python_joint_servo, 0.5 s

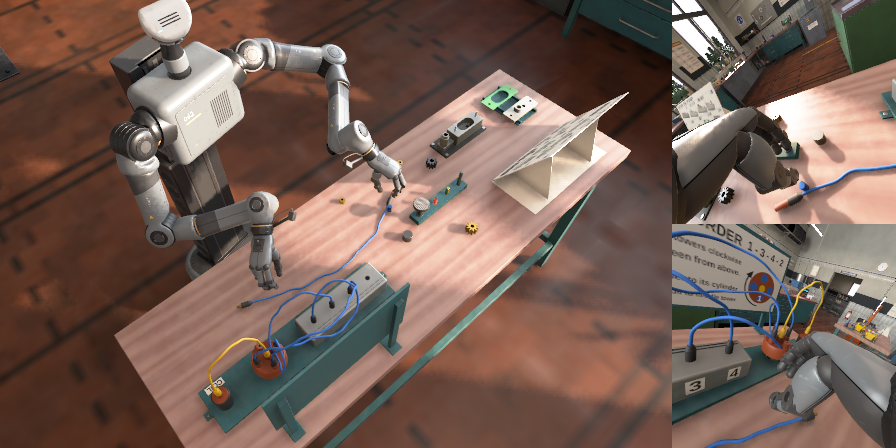R joints 12 20 -35 112 -32 -105 101, 540 -218 992, 38 -10 -92, 34 -91 24, 33, tips 17 22 124, 26 72 124, 6 72 124, -13 40 67. L joints 38 62 -51 112 27 -70 81, 627 231 1006, 12 -5 -99, -95 -31 -10, 32, tips 17 -23 124, 26 -71 125, 6 -71 125, -13 -41 67. Torso joints 735. Base. Camera 1113 -618 2282, -35 42 -83, 79 61 -3
right.servo_j([0.215, 0.353, -0.615, 1.946, -0.552, -1.835, 1.770])
right.gripper.move(0.033)
right.move_thumb(0.017, 0.022, 0.124)
right.move_index(0.026, 0.072, 0.124)
right.move_middle(0.006, 0.072, 0.124)
right.move_ring(-0.013, 0.040, 0.067)
left.servo_j([0.658, 1.088, -0.889, 1.959, 0.468, -1.220, 1.413])
left.gripper.move(0.032)
left.move_thumb(0.017, -0.023, 0.124)
left.move_index(0.026, -0.071, 0.125)
left.move_middle(0.006, -0.071, 0.125)
left.move_ring(-0.013, -0.041, 0.067)
torso.move(0.735)
base.move(0.000, 0.000, 0.000)

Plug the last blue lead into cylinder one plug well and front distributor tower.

right.servo_j([0.208, 0.466, -0.601, 2.022, -0.432, -1.922, 1.447])
right.gripper.move(0.032)
right.move_index(0.026, 0.072, 0.125)
right.move_ring(-0.013, 0.041, 0.067)
left.servo_j([0.717, 1.052, -1.001, 1.915, 0.372, -1.387, 1.337])
left.move_index(0.025, -0.071, 0.125)
left.move_ring(-0.013, -0.040, 0.066)
